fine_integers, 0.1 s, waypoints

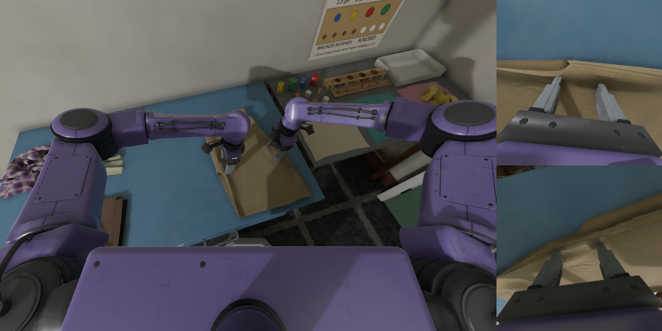R 506 -104 824, -7 23 -97, -96 -29 0, 60. L 448 82 824, -8 23 -97, 96 29 -1, 61. Base. Head 0 62. Camera 115 0 1433, 47 0 -88, 0 -100 0
50612,-10396,82363,-23970,17726,2908,6044,44839,8212,82400,-17547,-23549,-2040,6059,0,0,0,-3,10813

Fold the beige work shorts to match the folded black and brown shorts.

50625,-10289,81952,-23965,17732,2907,6044,44751,8316,81867,-17545,-23545,-2041,6059,-1,0,-4,-66,10813
